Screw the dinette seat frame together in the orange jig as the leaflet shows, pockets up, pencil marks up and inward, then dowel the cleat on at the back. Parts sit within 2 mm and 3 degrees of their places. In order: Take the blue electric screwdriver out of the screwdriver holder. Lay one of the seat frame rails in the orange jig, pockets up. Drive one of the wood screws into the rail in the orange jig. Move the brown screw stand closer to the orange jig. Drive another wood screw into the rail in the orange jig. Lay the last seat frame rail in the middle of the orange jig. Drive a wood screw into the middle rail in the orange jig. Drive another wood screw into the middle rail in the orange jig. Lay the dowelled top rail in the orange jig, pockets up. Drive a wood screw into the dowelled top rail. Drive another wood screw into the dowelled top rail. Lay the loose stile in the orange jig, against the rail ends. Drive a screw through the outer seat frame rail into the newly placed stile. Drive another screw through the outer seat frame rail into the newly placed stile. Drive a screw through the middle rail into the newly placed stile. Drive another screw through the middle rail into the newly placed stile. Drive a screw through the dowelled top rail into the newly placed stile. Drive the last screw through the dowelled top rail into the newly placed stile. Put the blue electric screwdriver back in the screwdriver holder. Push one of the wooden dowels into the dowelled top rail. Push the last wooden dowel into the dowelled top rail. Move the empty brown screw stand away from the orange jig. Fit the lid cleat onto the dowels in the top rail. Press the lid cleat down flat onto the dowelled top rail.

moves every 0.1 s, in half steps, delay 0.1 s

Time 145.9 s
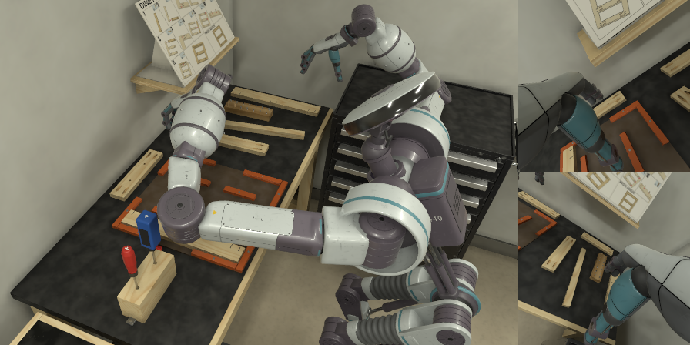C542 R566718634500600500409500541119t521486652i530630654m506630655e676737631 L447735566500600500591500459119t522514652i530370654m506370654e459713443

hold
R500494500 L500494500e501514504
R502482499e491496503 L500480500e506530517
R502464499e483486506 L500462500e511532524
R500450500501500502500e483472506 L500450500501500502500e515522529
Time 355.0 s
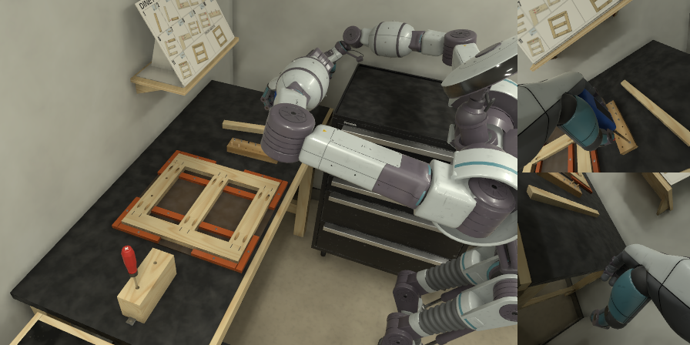C542 R576772714485597521405492469065t521515653i530600655m506600655e696696650 L527735599499600504593502462035t522470653i529414655m507415653e522670474

L500470500e503478497
L500462500
L502458499
L502452499
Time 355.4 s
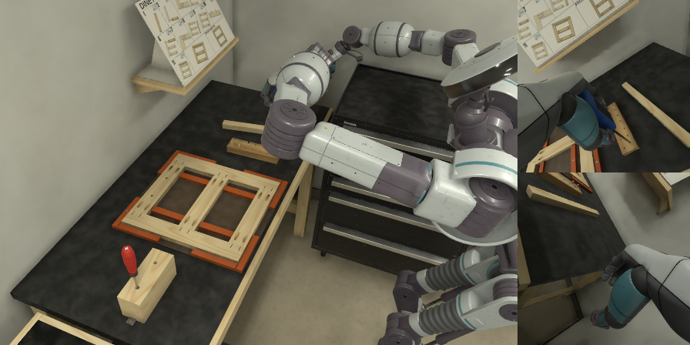C542 R575772714485597521405492469065t521515653i530600655m506600655e696696650 L527728599499600504593502462035t522470653i529414655m507415653e523666474

L500448500
L500464500
L500484500
hold
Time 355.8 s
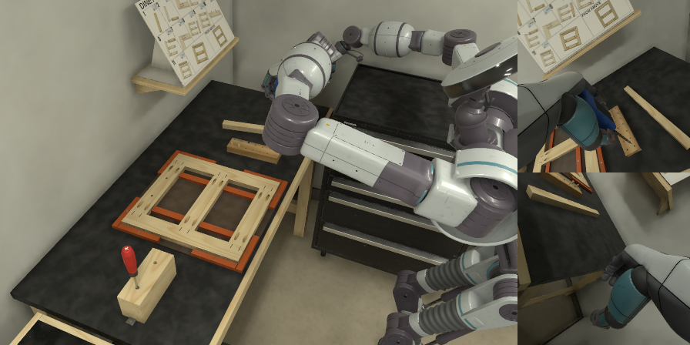C542 R575772714485597521405492469065t521515653i530600655m506600655e696696650 L527721599499600504593502463035t522470653i529414655m507415653e524663473

hold
Re502500499 L498480494502498499500e502484493
L495466485504494499500
L490466465509486497500
L482482445515478495500
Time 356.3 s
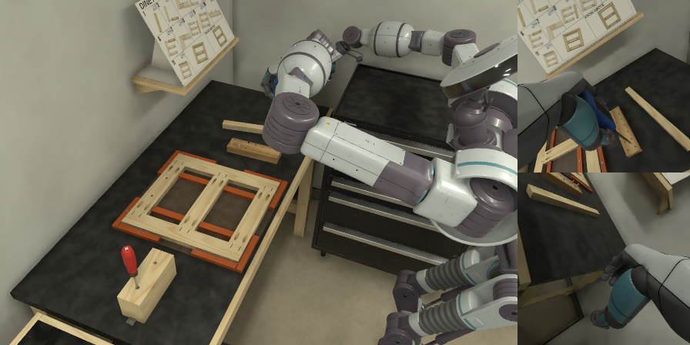C542 R575772714485597521405492469065t521515653i530600655m506600655e696696650 L526717596500600507594502467035t522470653i529414655m507415653e523661470

L473502420522468490500e472518417
L471518402528462488500e468526399
L472528393529458487500e470542388
L475532390533458486500e475548377
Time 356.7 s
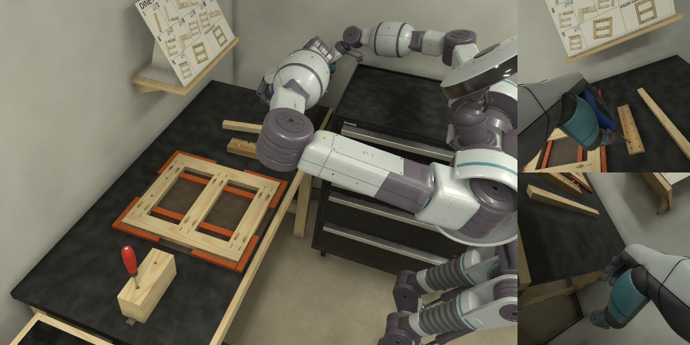C542 R575773714485597521405492469065t521515653i530600655m506600655e696696650 L521719581503597524599500489035t522470653i529414655m507415653e517667449

L479540389535460485500e480560369
L481546388537464485500e489570364
L485556393538472486500e499580362
L485558401540480488500e512584355
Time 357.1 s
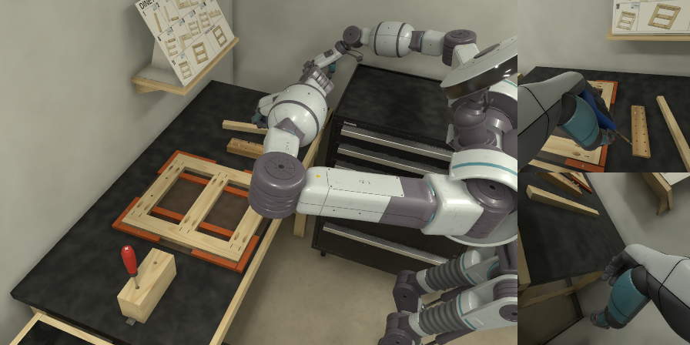C542 R576773714485597521405492469065t521515653i530600655m506600655e696696650 L517727559502587549598489515035t521470653i529414655m507415653e515681421

L482560402538488488500e526584342
L473560397536496489500e545580331
L466552393535502490500e563566322
L461548391533506490500e579550329
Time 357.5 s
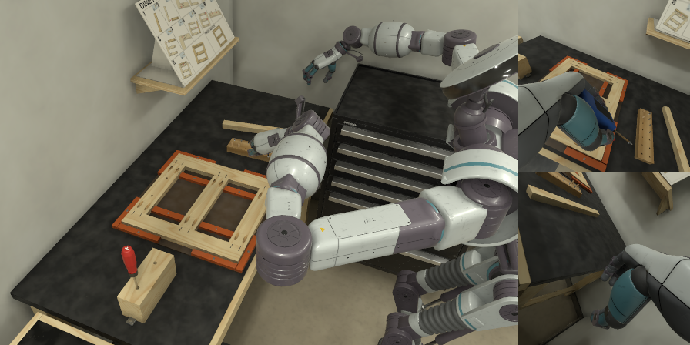C542 R575772714485597521405492469065t521515653i530600655m506600655e696696650 L513739539504570571596477517035t521470653i529414655m507415653e524697387

L453546387532510488500e593536334
L446548381532512488500e604518341
L441548377531514487500e605500360
L441548377529516487500e594488389
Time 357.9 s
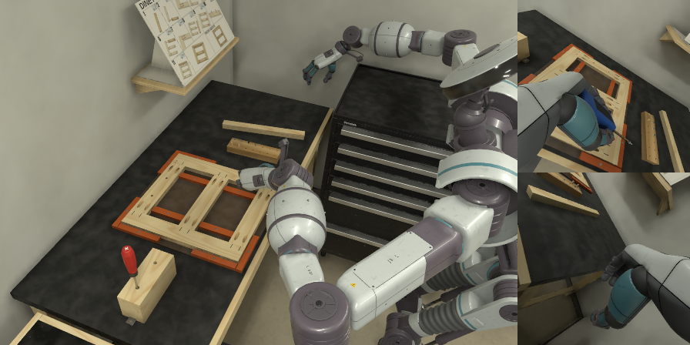C542 R575772714485597521405492469065t521515653i530600655m506600655e696696650 L504748516514551585594467504035t521470653i529414655m507415653e544702355

L450536403524514491500
L466522440516508496500
L480512467509506497500
L484514474505504496500
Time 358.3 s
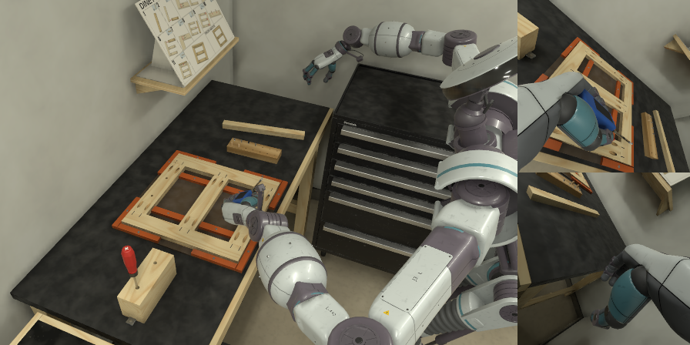C542 R575772714485597521405492469065t521515653i530600655m506600655e696696650 L496755499524537590592462491035t521470653i529414655m507414653e554700345

L484512474506504498500e506482494
L485512469506504498500e506482494
L483510470508504497500e508494493
L483516470508504497500e512514491
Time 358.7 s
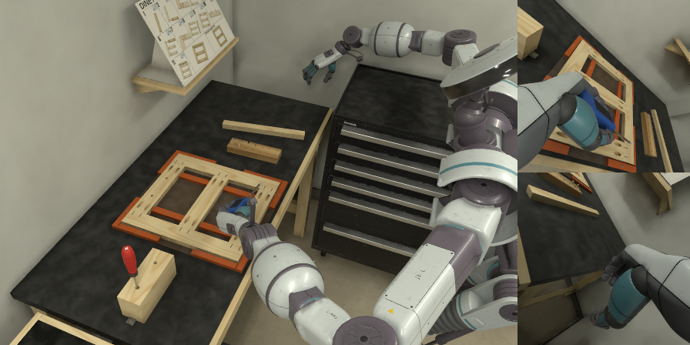C542 R575772714485597521405492469065t521515653i530600655m506600655e696696650 L493757493527532591591461486035t521470653i529414655m507414653e555697343

L485522476508504497500e514528491
L485530476506504498500
L487532477506506498500
L489534483506504498500
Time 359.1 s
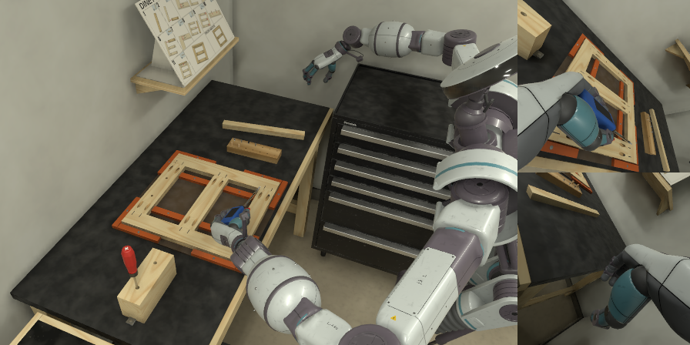C542 R575772714485597521405492469065t521515653i530600655m506600655e696696650 L490762488531527591590460481035t521470653i529414655m507414653e558704342

L495538493504502499500
L501532502
L503516503
hold
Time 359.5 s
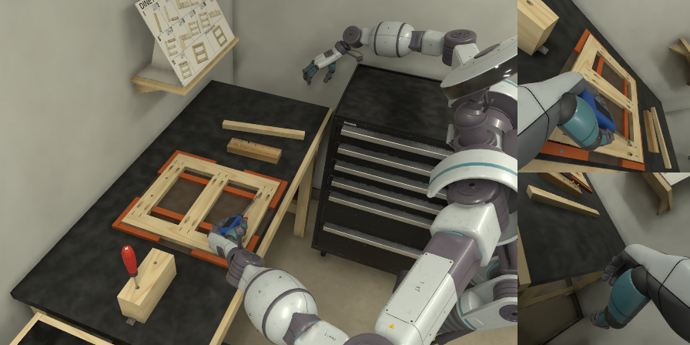C542 R575772714485597521405492469065t521515653i530600655m506600655e696696650 L489769487533524591589460479035t520470653i529414655m507414653e558710343

hold
L500498500500500500500
L500500500
hold
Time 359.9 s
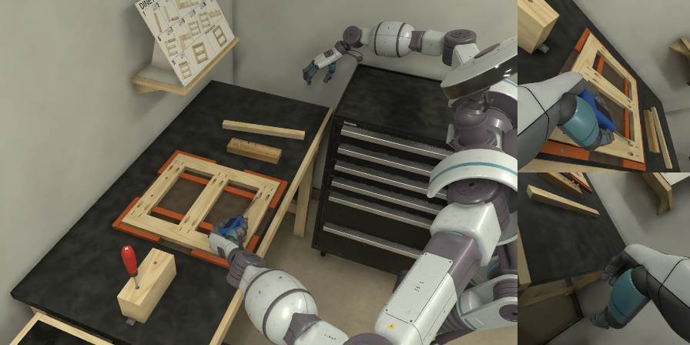C542 R575772714485597521405492469065t521515653i530600655m506600655e696696650 L489769487533524591589460479035t520470653i529414655m507414653e558710343

hold
L502506506
L507516512
L509518520
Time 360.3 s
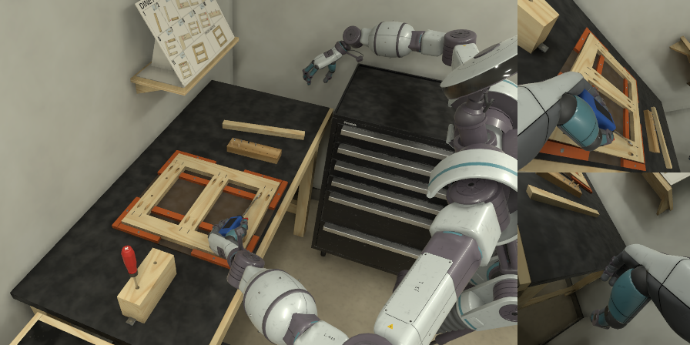C542 R576772714485597521405492469065t521515653i530600655m506600655e696696650 L490771488533524591589459479035t520470653i529414655m507414653e558711344

L511514526
L514510533
L516510539
L515508535e474490522
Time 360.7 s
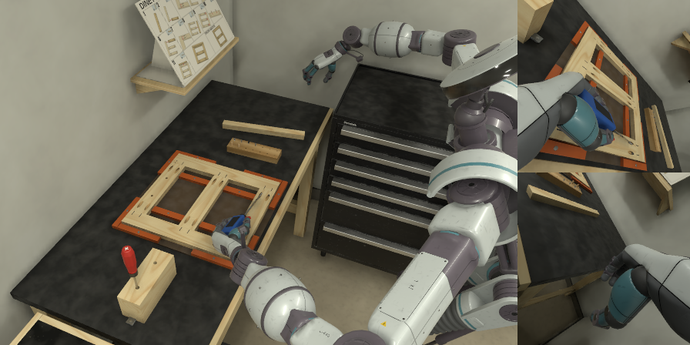C542 R575772714485597521405492469065t521515653i530600655m506600655e696696650 L492774495533524591589460479035t520470653i529414655m507414653e554711347

L512506528e477488519
L513508525e482492515
L514506527e484494514
Le484492514
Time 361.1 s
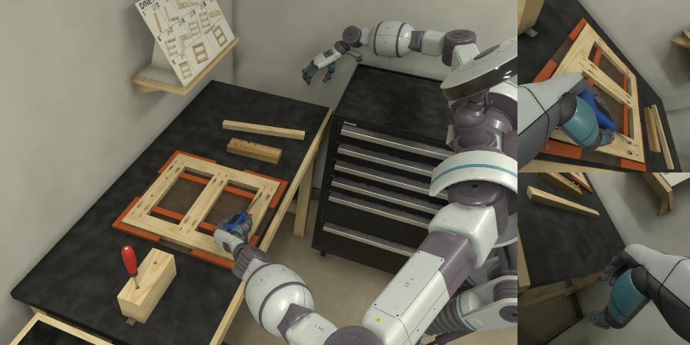C542 R575772713485596521405492469065t521515653i530600655m506600655e696696650 L492774495532524592589460479035t521470653i529414655m507415653e552710348

L514508527e484494514
Le483496517
Le483496517
L515510529e483496517
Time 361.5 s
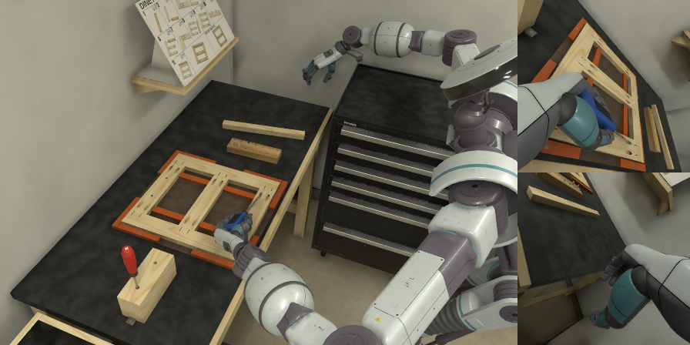C542 R575772713485596521405492469065t521515653i530600655m506600655e696696650 L493774496532524591589459479035t521470653i529414655m507415653e552710348

Le483496517
Le483494517
L515510531e481494518
Le483498517
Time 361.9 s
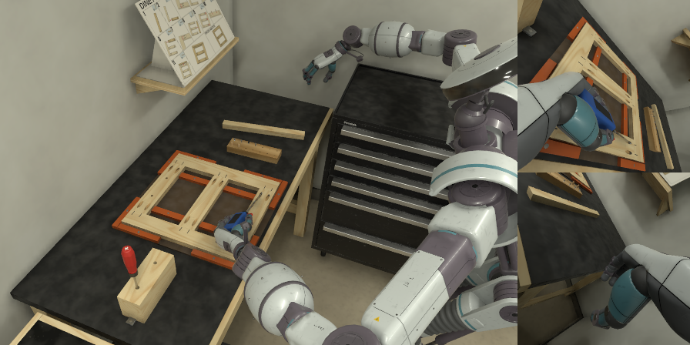C542 R575772713485596521405492469065t521515653i530600655m506600655e696696650 L493774496532524591589459479035t521470653i529414655m507415653e552710348

Le483496517
L515510531e481492518
Le481494518
L517512530e483496517
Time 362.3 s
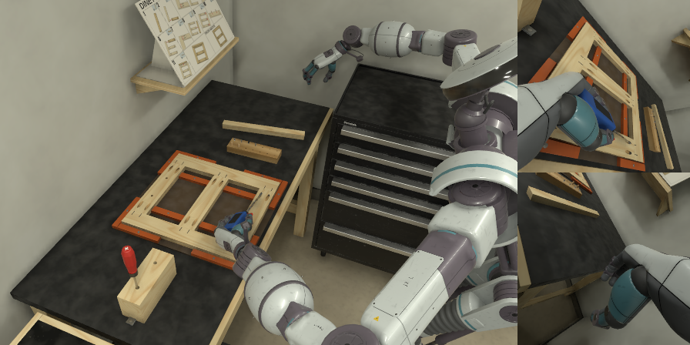C542 R575772713485597521405492469065t521515653i530600655m506600655e696696650 L493774496532524591589459479035t521470653i529414655m506415653e552710349

Le483496517
Le483496517
L517512530e483498517
Le483496517
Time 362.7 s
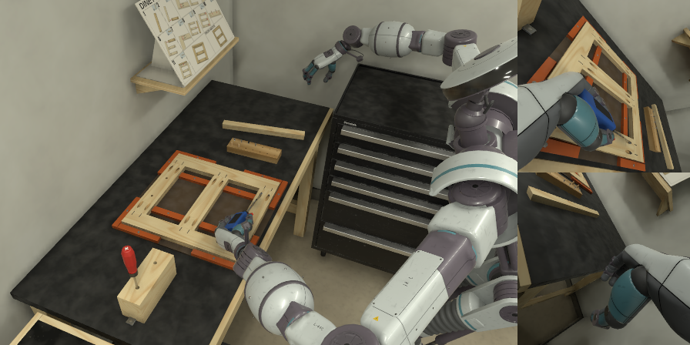C542 R575772713485597521405492469065t521515653i530600655m506600655e696696650 L493774496532524592589459480035t522470653i529414655m506415653e552710349

Le480492520
L515512531e478490521
Le480494520
L517512530e483498517
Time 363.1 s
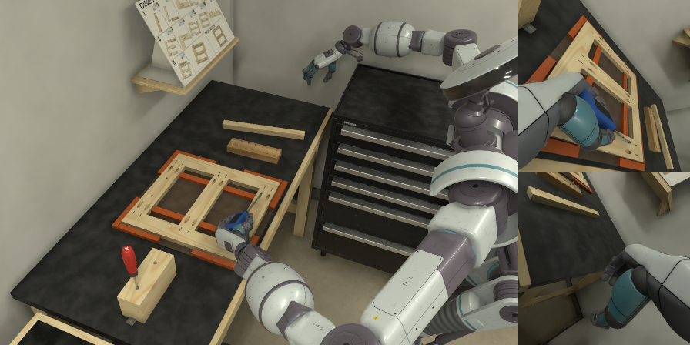C542 R575772713485596521405492469065t521515653i530600655m506600655e696696650 L493775497532524592589459480035t522470653i529414655m506415653e551710349

L517512530e481494518
Le480492520
L516510532e480492520
Le480494520
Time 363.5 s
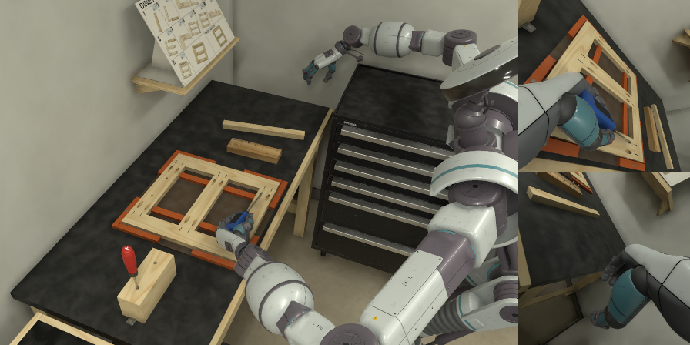C542 R575771713485596521405492469065t521515653i530600655m506600655e696696650 L494775497532524592589459480035t522470653i529414655m506415653e551710349

Le480496520
L516512532e478492521
Le478492521
L518510532e480494520
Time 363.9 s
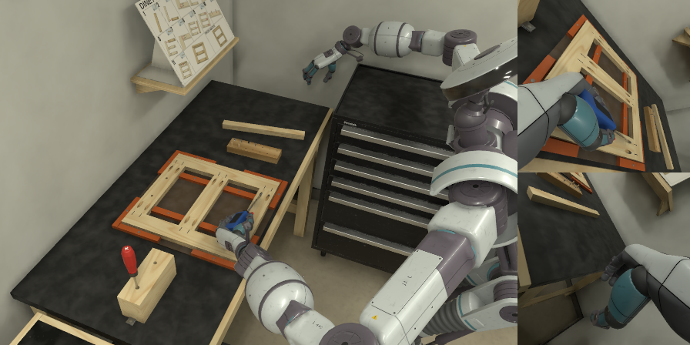C542 R575772713485596521405492469065t521515653i530600655m506600655e696696650 L494775497532524592589459480035t522470653i529414655m506415653e551710349

L519510534e480494520
L517510534e478490521
Le477492523
Le478492521
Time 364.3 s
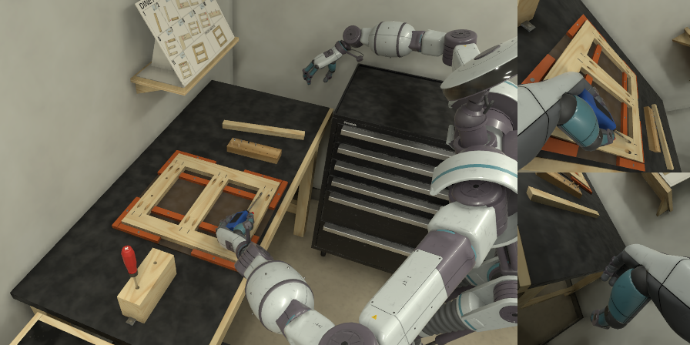C542 R575772713485596521405492469065t521515653i530600655m506600655e696696650 L494775498532524592589459480035t523470653i529414655m506415653e551709350

Le480494520
Le480494520
Le480494520
Le480494520
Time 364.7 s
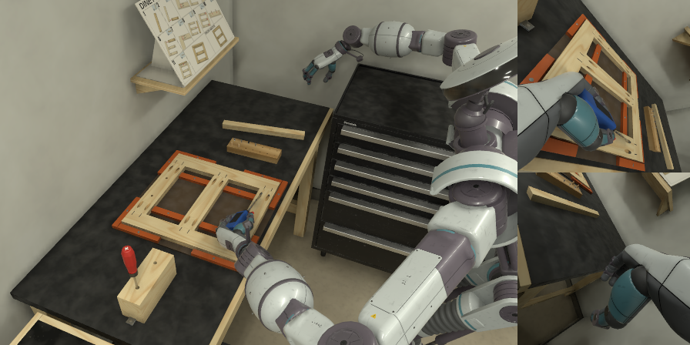C542 R575772713485596521405492469065t521515653i530600655m506600655e696696650 L494775498532524592589459480035t526470653i528413655m506417652e550709350

Le482496519
Le482496519
Le482498519
Le483498517
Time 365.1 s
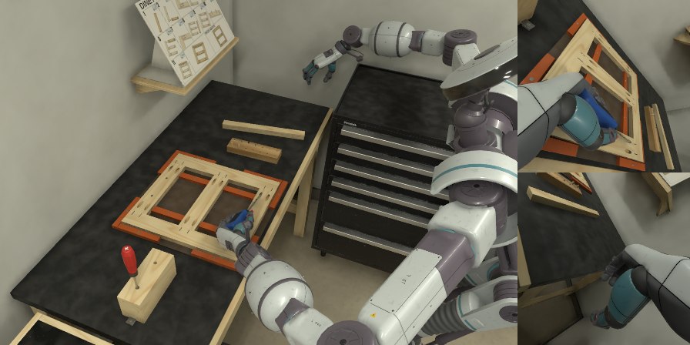C542 R575772713485596521405492469065t521515653i530600655m506600655e696696650 L494775498532524592589458480034t528470653i528413655m506418652e550709350

Le483496517
Le482496519
Le482496519
Le485500516
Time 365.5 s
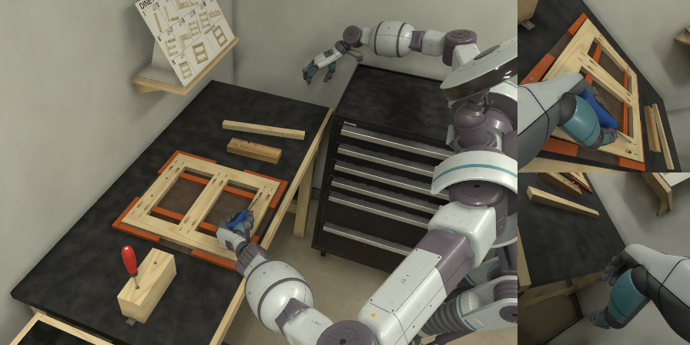C542 R575772713485596521405492469065t521515653i530600655m506600655e696696650 L494775498532524592589458480034t528470653i528413655m506418652e550708350

Le485500516
Le483498517
Le482498519
Le483496517
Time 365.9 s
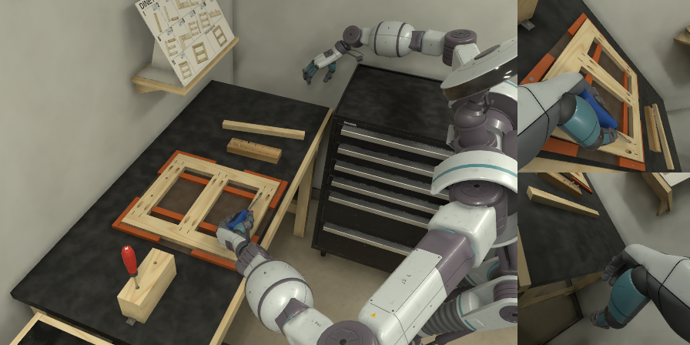C542 R575772713485596521405492469065t521515653i530600655m506600655e696696650 L494775498532524592589458480034t528470653i528413655m506418652e550709350

L515508531e482496519
Le483498517
Le483502519
Le483496517
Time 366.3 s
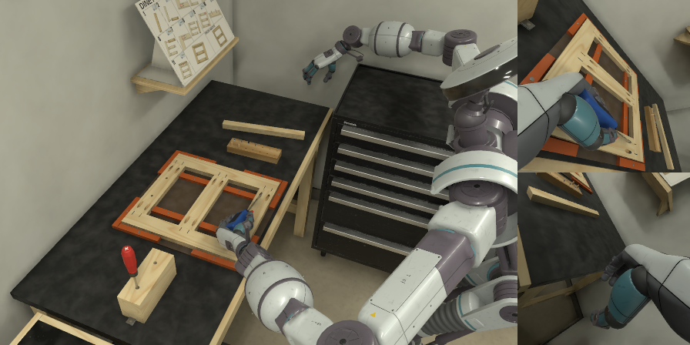C542 R575772713485597521405492469065t521515653i530600655m506600655e696696650 L494775498532524592589458480034t528470653i528413655m506418652e550709350

Le482496519
Le483498517
Le483496517
Le483498517
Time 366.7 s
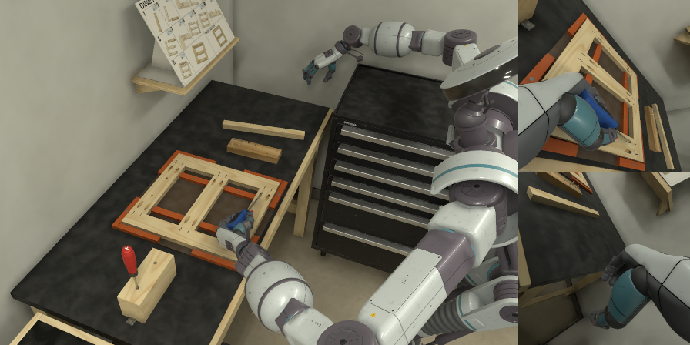C542 R575772713485596521405492469065t521515653i530600655m506600655e696696650 L494775498532524592589458480034t528470653i528413655m506418652e550709350

Le482496519
Le482496519
Le482496519
hold
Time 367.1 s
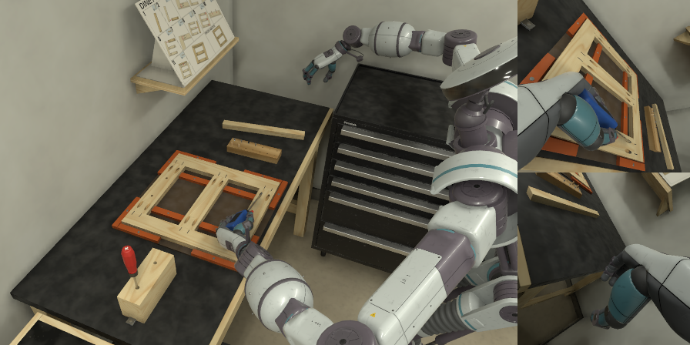C542 R575771713485596521405492469065t521515653i530600655m506600655e696696650 L494775498532524592589458480034t528470653i528413655m506418652e550709350

hold
L505502509
L495494487
L484484468
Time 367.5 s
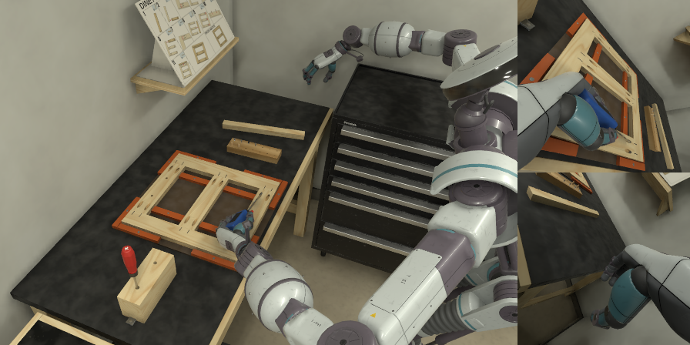C542 R576772714485597521405492469065t521515653i530600655m506600655e696696650 L494775497533524591588458479035t524470653i529413655m507416653e552711349

L478470451
L481448454
L491426469497502503500
L502400489490506508500e514454480
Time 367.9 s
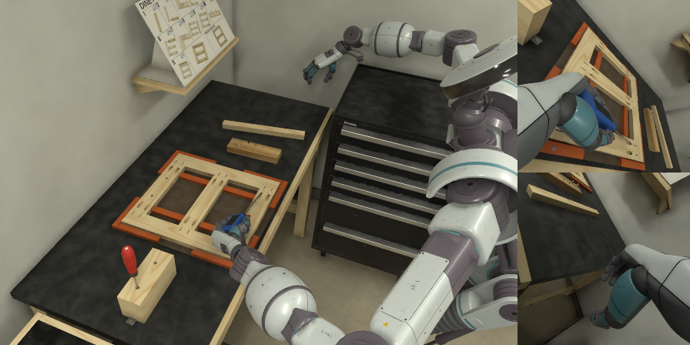C542 R576772714485597521405492469065t521515653i530600655m506600655e696696650 L491767489533524591589459479035t521470653i529414655m507415653e558709343

L512384498485510512500e513454483
L524372506476514517500e508452487
L534366511470516522500e503452490
L543362512468516524500e499456496
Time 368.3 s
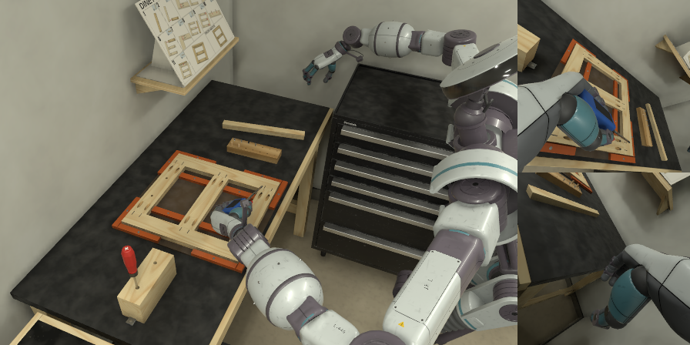C542 R576773714485597521405492469065t521515653i530600655m506600655e696696650 L494744489536539585591465477035t521470653i529414655m507415653e560699340

L548364508468516524500e491460505
L554368502470516524500e490462508
L558368496470516522500e489462506
L564372488473514520500e492462507
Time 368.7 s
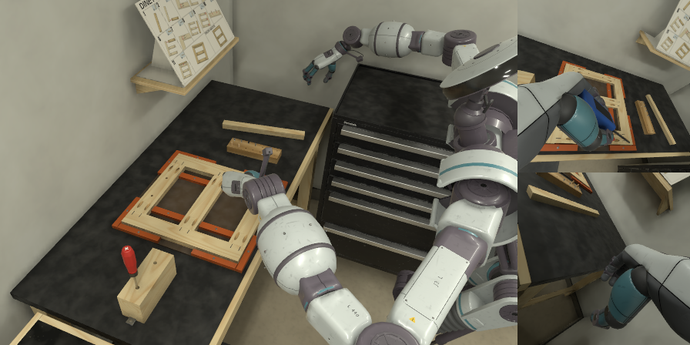C542 R575773714485597521405492469065t521515653i530600655m506600655e696696650 L504717489535562570594475474035t521470653i529414655m507415653e559691340

L565376481475512520500e494460506
L561394480478512516500
L552410485479510514500
L542434504481508511500
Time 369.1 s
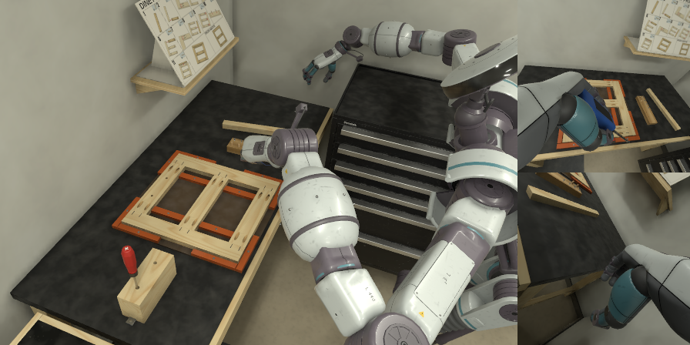C542 R576772714485597521405492469065t521515653i530600655m506600655e696696650 L517692485530579554594484471035t520470653i529414655m507415653e558683342

L534444524483508511500
L525462553483508511500
L519476576481508513500e426456584
L510492603481506513500e414454608
